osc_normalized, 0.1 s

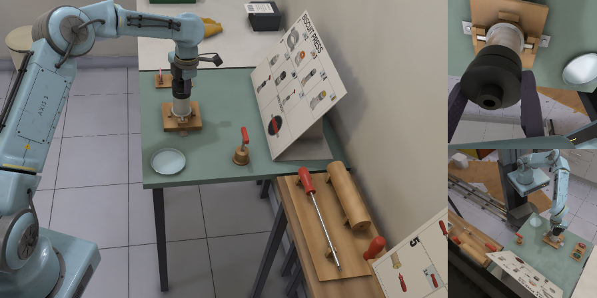R 666 -160 944, 0 0 -100, -68 -73 0, 59. Base. Camera -205 -443 1690, 67 11 -74, 26 -96 8

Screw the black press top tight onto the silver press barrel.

[-0.009, 0.000, 0.000, -0.005, -0.010, -0.004, -1.00, 0.000, 0.000, 0.000]
